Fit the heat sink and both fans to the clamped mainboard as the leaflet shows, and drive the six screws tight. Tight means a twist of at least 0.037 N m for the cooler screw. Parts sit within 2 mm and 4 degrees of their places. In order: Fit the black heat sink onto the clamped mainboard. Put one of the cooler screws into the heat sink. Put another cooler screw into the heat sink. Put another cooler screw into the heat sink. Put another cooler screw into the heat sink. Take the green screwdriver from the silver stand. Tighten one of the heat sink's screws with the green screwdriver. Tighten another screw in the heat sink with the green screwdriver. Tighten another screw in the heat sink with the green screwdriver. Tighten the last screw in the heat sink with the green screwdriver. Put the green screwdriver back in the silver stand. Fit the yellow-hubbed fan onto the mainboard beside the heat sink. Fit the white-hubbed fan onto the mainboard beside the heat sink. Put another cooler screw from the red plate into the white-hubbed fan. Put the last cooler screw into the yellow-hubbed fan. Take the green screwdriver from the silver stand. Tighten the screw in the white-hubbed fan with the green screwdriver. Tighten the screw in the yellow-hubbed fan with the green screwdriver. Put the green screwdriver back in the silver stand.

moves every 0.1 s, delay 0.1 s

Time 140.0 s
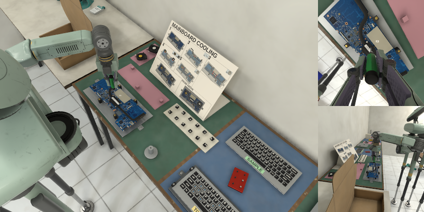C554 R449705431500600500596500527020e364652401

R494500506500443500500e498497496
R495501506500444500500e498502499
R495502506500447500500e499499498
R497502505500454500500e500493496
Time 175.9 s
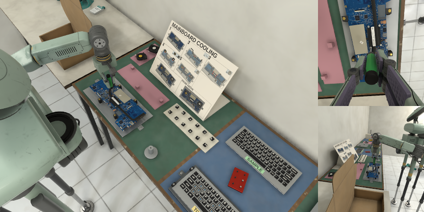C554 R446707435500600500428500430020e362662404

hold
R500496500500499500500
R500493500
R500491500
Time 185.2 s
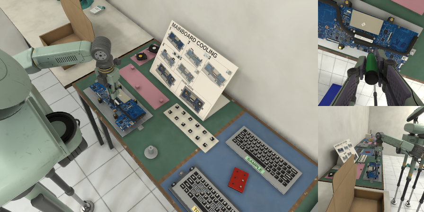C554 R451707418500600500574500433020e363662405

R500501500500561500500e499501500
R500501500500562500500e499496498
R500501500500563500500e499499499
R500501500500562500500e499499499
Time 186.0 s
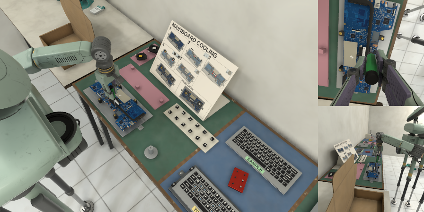C554 R451707418500600500422500438020e363662405

R499501500500562500500e499500499
R500501500500562500500e500500500
R500501500500563500500e500500500
R500500500500558500500e500496498
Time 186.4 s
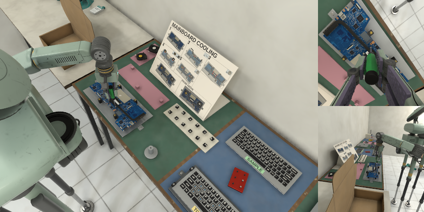C554 R450707418500600500402500520020e362662404

R500498500500535500500
R500496500500507500500
R500496500500475500500e500482492
R500498500500452500500e499478490
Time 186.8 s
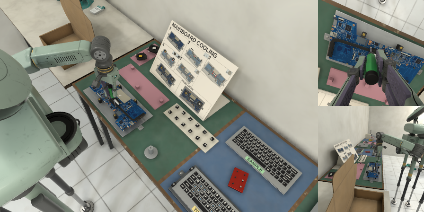C554 R450706418500600500407500536020e362659403

R500500500500441500500
R500500500500440500500e500485492
R501500500500438500500e501490495
R501500499500438500500e500499499
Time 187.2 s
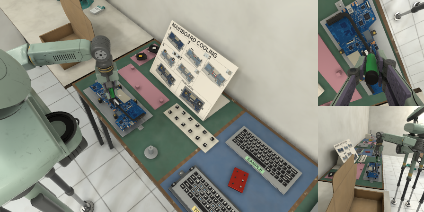C554 R451706418500600500411500455020e362652399

R500500500500438500500e500503502
R500500500500438500500e500502501
R501500501500439500500e500500501
R501500500500438500500e500503502
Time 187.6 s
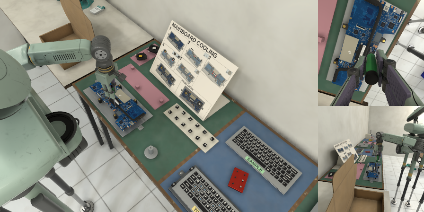C554 R451706418500600500477500403020e363652400

R500499500500439500500e500498499
R500500500500439500500e500497498
R500500501500438500500e500500500
R500500501500439500500e500502501
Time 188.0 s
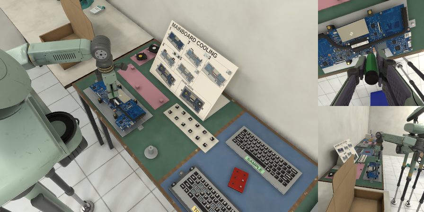C554 R451706418500600500559500419020e362652400

R500500501500439500500e500500500
R500500500500439500500e500503501
R499500500500439500500e500498498
R499500500500438500500e500498498
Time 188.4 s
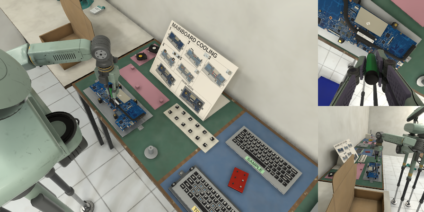C554 R451706418500600500600500492020e362652400

R499500500500439501500e500500501
R500500500500438500500e500501501
R500500500500438500500e500500500
R500500500500442500500e500499499
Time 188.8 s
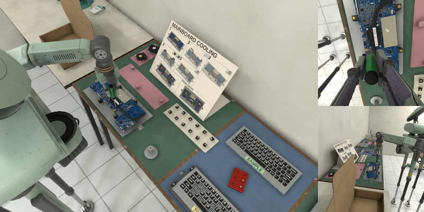C554 R451706418500600500571500570020e362652399

R500500500500462500500
hold
R499500500500497500500
hold
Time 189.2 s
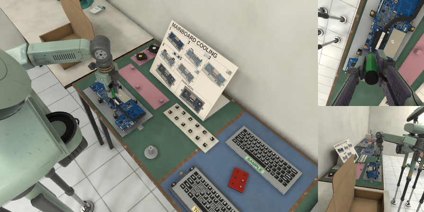C554 R450706418500600500544500590020e362651399

R500500500
R500502500
R500504499500504500500
R500504500500524500500
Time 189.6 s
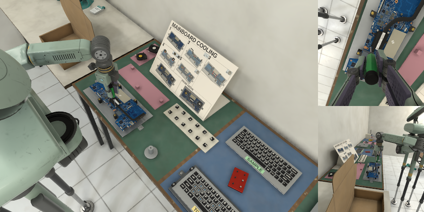C554 R450707418500600500545500589020e362651399

R501502500500546500500e501527515
R501501500500560500500
R501501500500563500500e502523512
R500501500500563500500e501511505
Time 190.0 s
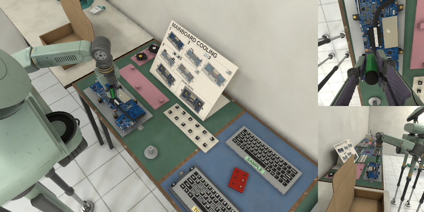C554 R451707418500600500593500536020e363661404

R500501500500562500500e500501500
R500501500500562500500e500500500
R500501500500563500500e501502501
R500501500500561500500e500500500
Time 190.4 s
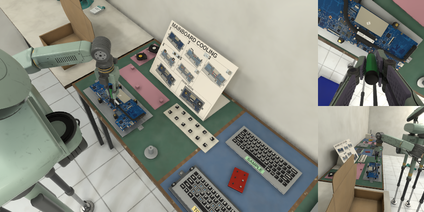C554 R451707418500600500587500451020e363662405

R500501500500562500500e501502501
R500501499500561500500e500500500
R500501499500561500500e500498499
R500501500500563500500e500501500
